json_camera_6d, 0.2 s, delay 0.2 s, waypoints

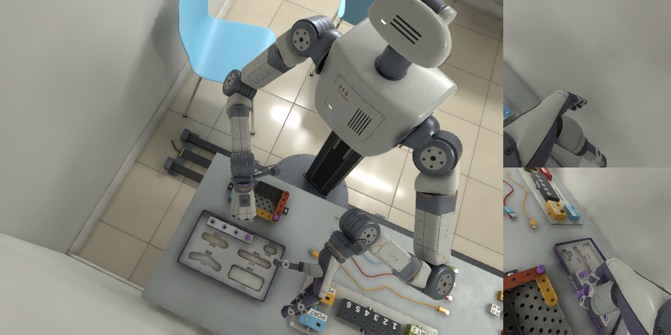R -15 156 1244, -7 35 93, 10 93 -34, 3, tips 15 34 124, 16 58 125, 7 45 63, -10 42 56, -22 42 50. L 71 274 836, -98 17 7, -17 -99 -1, 96, tips 15 12 123, 21 -106 124, 4 -106 125, -13 -107 122, -28 -104 102. Base. Camera 1312, 7 -36 -93
{"right": {"position": [-0.015, 0.156, 1.244], "rotation": [0.993, -0.070, 0.096, 0.099, 0.934, -0.344], "gripper": 0.003, "thumb": [0.015, 0.034, 0.124], "index": [0.016, 0.058, 0.125], "middle": [0.007, 0.045, 0.063], "ring": [-0.010, 0.042, 0.056], "little": [-0.022, 0.042, 0.050]}, "left": {"position": [0.071, 0.274, 0.836], "rotation": [-0.066, 0.020, -0.998, -0.171, -0.985, -0.008], "gripper": 0.096, "thumb": [0.015, 0.012, 0.123], "index": [0.021, -0.106, 0.124], "middle": [0.004, -0.106, 0.125], "ring": [-0.013, -0.107, 0.122], "little": [-0.028, -0.104, 0.102]}, "base": [0.000, 0.000, 0.000]}

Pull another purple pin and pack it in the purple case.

{"right": {"position": [-0.049, 0.204, 1.231], "rotation": [0.992, -0.074, 0.098, 0.104, 0.932, -0.348], "gripper": 0.001, "thumb": [0.018, 0.060, 0.112], "index": [0.021, 0.032, 0.113], "middle": [0.007, 0.045, 0.063], "ring": [-0.010, 0.042, 0.056], "little": [-0.022, 0.041, 0.051]}, "left": {"position": [0.070, 0.273, 0.836], "rotation": [-0.066, 0.020, -0.998, -0.170, -0.985, -0.008], "gripper": 0.096, "thumb": [0.015, 0.012, 0.123], "index": [0.021, -0.106, 0.124], "middle": [0.004, -0.106, 0.125], "ring": [-0.013, -0.107, 0.122], "little": [-0.028, -0.104, 0.102]}, "base": [0.000, 0.000, 0.000]}
